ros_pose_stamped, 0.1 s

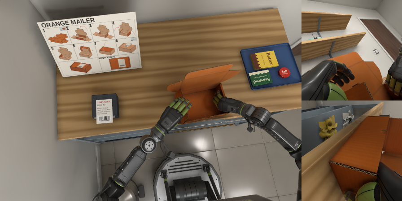R 531 -141 27, 77 -7 -64, 0 99 -12, 3, tips 18 41 123, 21 59 124, 5 59 124, -13 59 121, -27 60 109. L 470 77 147, 53 -67 -53, -36 39 -85, 54, tips 14 -13 125, 21 -82 125, 4 -82 125, -13 -82 121, -28 -84 109. Base. Camera 309 257 1026, 24 -4 -97, -13 -99 1
right_pose: {position: {x: 0.5306, y: -0.1407, z: 0.0271}, orientation: {x: -0.027, y: 0.904, z: -0.053, w: 0.422}}
right_gripper: {position: 0.0035}
right_thumb: {thumb_x: 0.0182, thumb_y: 0.0407, thumb_z: 0.1229}
right_index: {index_x: 0.0215, index_y: 0.0591, index_z: 0.1244}
right_middle: {middle_x: 0.0046, middle_y: 0.0593, middle_z: 0.1243}
right_ring: {ring_x: -0.0126, ring_y: 0.0589, ring_z: 0.1206}
right_little: {little_x: -0.0271, little_y: 0.0604, little_z: 0.1087}
left_pose: {position: {x: 0.4697, y: 0.0770, z: 0.1465}, orientation: {x: -0.303, y: 0.819, z: -0.462, w: 0.150}}
left_gripper: {position: 0.0540}
left_thumb: {thumb_x: 0.0143, thumb_y: -0.0128, thumb_z: 0.1249}
left_index: {index_x: 0.0212, index_y: -0.0816, index_z: 0.1252}
left_middle: {middle_x: 0.0040, middle_y: -0.0818, middle_z: 0.1249}
left_ring: {ring_x: -0.0130, ring_y: -0.0816, ring_z: 0.1215}
left_little: {little_x: -0.0280, little_y: -0.0837, little_z: 0.1091}
base: {forward: 0.0000, left: 0.0000, turn_left: 0.000}

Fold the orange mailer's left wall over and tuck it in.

right_pose: {position: {x: 0.5301, y: -0.1418, z: 0.0164}, orientation: {x: -0.028, y: 0.900, z: -0.057, w: 0.431}}
right_gripper: {position: 0.0000}
right_thumb: {thumb_x: 0.0202, thumb_y: 0.0744, thumb_z: 0.1032}
right_index: {index_x: 0.0201, index_y: 0.0404, index_z: 0.1164}
right_middle: {middle_x: 0.0047, middle_y: 0.0509, middle_z: 0.1197}
right_ring: {ring_x: -0.0123, ring_y: 0.0570, ring_z: 0.1198}
right_little: {little_x: -0.0272, little_y: 0.0611, little_z: 0.1087}
left_pose: {position: {x: 0.4697, y: 0.0864, z: 0.1465}, orientation: {x: -0.304, y: 0.819, z: -0.464, w: 0.150}}
left_gripper: {position: 0.0526}
left_thumb: {thumb_x: 0.0161, thumb_y: -0.0143, thumb_z: 0.1240}
left_index: {index_x: 0.0211, index_y: -0.0818, index_z: 0.1251}
left_middle: {middle_x: 0.0040, middle_y: -0.0817, middle_z: 0.1249}
left_ring: {ring_x: -0.0131, ring_y: -0.0808, ring_z: 0.1212}
left_little: {little_x: -0.0279, little_y: -0.0838, little_z: 0.1091}
base: {forward: 0.0001, left: 0.0001, turn_left: 0.000}
